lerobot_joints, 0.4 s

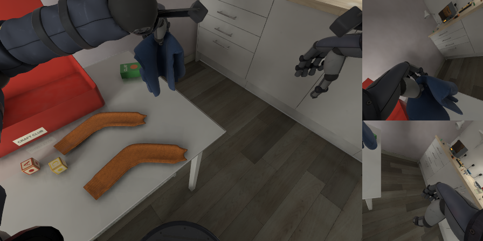R joints 105 69 -82 123 -101 82 -131, 483 -262 262, 0 0 -100, 100 10 0, 60, tips 15 9 125, 21 84 125, 4 84 125, -13 84 122, -28 87 109. L joints 93 36 -74 115 41 -95 75, 584 113 288, 36 4 -93, -93 -9 -37, 0, tips 17 -46 121, 31 -58 125, 3 -60 126, -13 -53 122, -27 -54 109. Torso joints 567. Base. Head 6 52. Camera 125 8 532, 61 6 -79, 10 -99 0
{"right_j1.pos": 105.3, "right_j2.pos": 68.7, "right_j3.pos": -81.5, "right_j4.pos": 122.7, "right_j5.pos": -100.6, "right_j6.pos": 81.6, "right_j7.pos": -130.6, "right_grip.pos": 63, "right_thumb_x.pos": 14.7, "right_thumb_y.pos": 9.1, "right_thumb_z.pos": 124.6, "right_index_x.pos": 20.9, "right_index_y.pos": 84.3, "right_index_z.pos": 125.3, "right_middle_x.pos": 4.0, "right_middle_y.pos": 84.4, "right_middle_z.pos": 125.4, "right_ring_x.pos": -12.6, "right_ring_y.pos": 84.4, "right_ring_z.pos": 121.5, "right_little_x.pos": -27.7, "right_little_y.pos": 86.6, "right_little_z.pos": 109.3, "left_j1.pos": 93.0, "left_j2.pos": 35.7, "left_j3.pos": -74.0, "left_j4.pos": 115.0, "left_j5.pos": 41.2, "left_j6.pos": -95.2, "left_j7.pos": 75.4, "left_grip.pos": 0, "left_thumb_x.pos": 16.6, "left_thumb_y.pos": -46.4, "left_thumb_z.pos": 121.2, "left_index_x.pos": 31.5, "left_index_y.pos": -57.7, "left_index_z.pos": 125.2, "left_middle_x.pos": 3.1, "left_middle_y.pos": -60.3, "left_middle_z.pos": 126.1, "left_ring_x.pos": -12.6, "left_ring_y.pos": -52.7, "left_ring_z.pos": 122.1, "left_little_x.pos": -27.4, "left_little_y.pos": -54.4, "left_little_z.pos": 109.1, "t1.pos": 567.3, "forward.pos": 0.0, "left.pos": 0.0, "turn_left.pos": 0.0, "pan.pos": 5.9, "tilt.pos": 52.1}

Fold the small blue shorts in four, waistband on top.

{"right_j1.pos": 105.4, "right_j2.pos": 68.8, "right_j3.pos": -81.5, "right_j4.pos": 122.8, "right_j5.pos": -100.7, "right_j6.pos": 81.6, "right_j7.pos": -130.6, "right_grip.pos": 63, "right_thumb_x.pos": 14.8, "right_thumb_y.pos": 9.1, "right_thumb_z.pos": 124.6, "right_index_x.pos": 20.8, "right_index_y.pos": 83.9, "right_index_z.pos": 125.3, "right_middle_x.pos": 4.1, "right_middle_y.pos": 84.7, "right_middle_z.pos": 125.4, "right_ring_x.pos": -12.6, "right_ring_y.pos": 84.6, "right_ring_z.pos": 121.6, "right_little_x.pos": -27.5, "right_little_y.pos": 85.7, "right_little_z.pos": 109.3, "left_j1.pos": 93.1, "left_j2.pos": 35.7, "left_j3.pos": -74.0, "left_j4.pos": 115.0, "left_j5.pos": 41.2, "left_j6.pos": -95.3, "left_j7.pos": 75.4, "left_grip.pos": 0, "left_thumb_x.pos": 21.0, "left_thumb_y.pos": -77.8, "left_thumb_z.pos": 101.4, "left_index_x.pos": 20.0, "left_index_y.pos": -37.7, "left_index_z.pos": 115.6, "left_middle_x.pos": 4.2, "left_middle_y.pos": -46.4, "left_middle_z.pos": 119.6, "left_ring_x.pos": -12.6, "left_ring_y.pos": -51.7, "left_ring_z.pos": 121.1, "left_little_x.pos": -27.3, "left_little_y.pos": -54.3, "left_little_z.pos": 109.1, "t1.pos": 567.3, "forward.pos": 20.8, "left.pos": 2.0, "turn_left.pos": 11.8, "pan.pos": 5.9, "tilt.pos": 51.9}
